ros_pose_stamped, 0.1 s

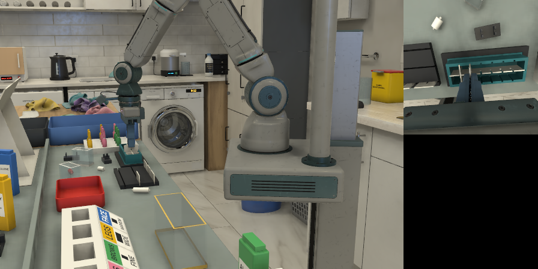R 481 -29 66, 0 0 -100, 40 -91 0, 1. Base. Camera 110 1258 381, 11 -97 -21, -99 -11 -1
pose: {position: {x: 0.4811, y: -0.0289, z: 0.0662}, orientation: {x: -0.978, y: -0.206, z: 0.000, w: 0.000}}
gripper: {position: 0.0013}
base: {forward: 0.0000, left: 0.0000, turn_left: 0.000}

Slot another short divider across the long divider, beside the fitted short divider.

pose: {position: {x: 0.4812, y: -0.0289, z: 0.0601}, orientation: {x: -0.978, y: -0.206, z: 0.000, w: 0.001}}
gripper: {position: 0.0003}
